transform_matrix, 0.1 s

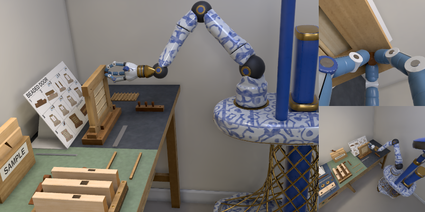R 725 0 244, 100 0 -3, 2 -87 50, 9, tips 0 -12 146, 11 6 146, -11 6 146. Base. Camera 121 1714 908, 19 -88 -43, -98 -17 -8
matrix: 0.024 0.018 1.000 0.725 0.501 -0.865 0.004 0.000 0.865 0.501 -0.030 0.244; gripper: 0.009; thumb: 0.000 -0.012 0.146; index: 0.011 0.006 0.146; middle: -0.011 0.006 0.146
base: 0.000 0.000 0.000

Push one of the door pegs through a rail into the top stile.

matrix: 0.025 0.019 1.000 0.731 0.501 -0.865 0.004 0.000 0.865 0.501 -0.031 0.244; gripper: 0.000; thumb: 0.000 -0.003 0.141; index: -0.002 -0.001 0.139; middle: 0.003 -0.001 0.138
